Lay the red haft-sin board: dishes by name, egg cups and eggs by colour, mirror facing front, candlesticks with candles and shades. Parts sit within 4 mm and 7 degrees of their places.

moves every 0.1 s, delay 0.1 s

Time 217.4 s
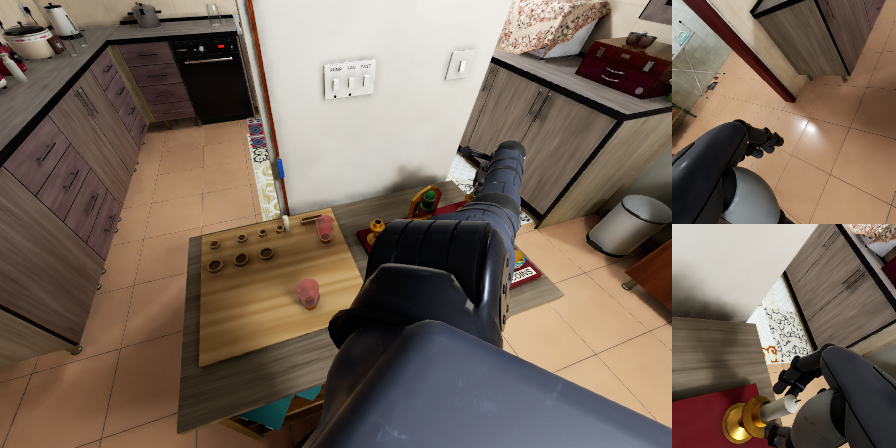C547 R620650427500600500540500592030t514524624i524569625m505569625r490542559l478540554e573592336 L383610196500600500596500471096t515512623i521394624m504394625r487393622l472396602e428555110 E439547

R500498500r500500504l500500503
R498488500r500500502l500500502
R494477501r500500502
R481470503500499500500
R466470504500498500500r500500502l501500501
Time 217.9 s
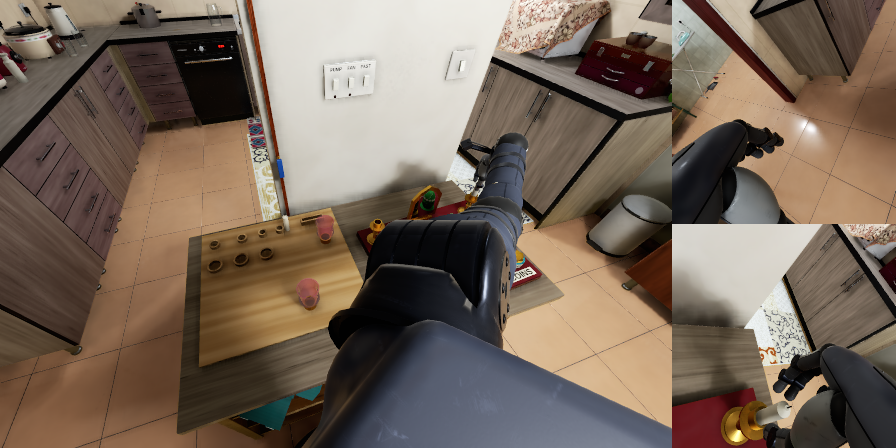C547 R618643428500600500540500592031t515523624i524570625m506570625r490541564l478540558e573594335 L383610196500600500596500471096t515512623i521394624m504394625r487393622l472396602e428555110 E439547

R455478505500498500500r500499501
R449488506500498500500r500499501
R446496506500497501500l500499501
R446501505500497501500e490513497
R447504503499497501500
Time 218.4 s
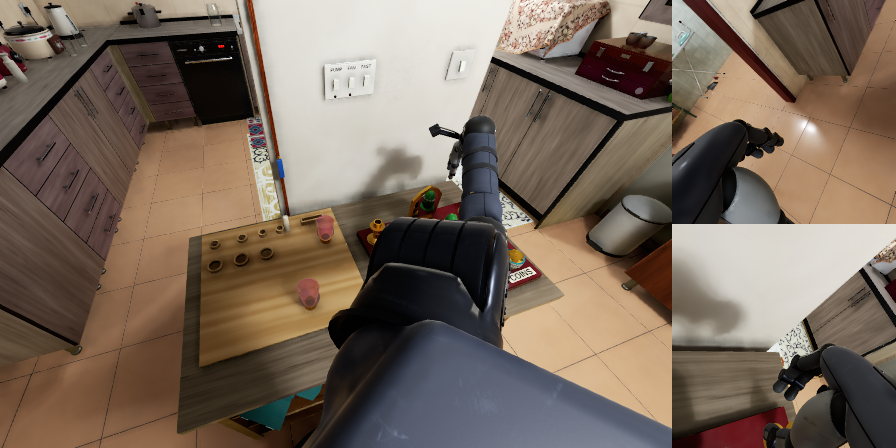C547 R592635431501600501536499593031t515523624i524570625m506570625r490540566l479539559e569603331 L384610196500600500596500471096t515512623i521394624m504394625r487393622l472396602e428555110 E439547

R447505501
R446506501500498501500
R446506501500497500500
R447506499500497500500
R448506498500497501500
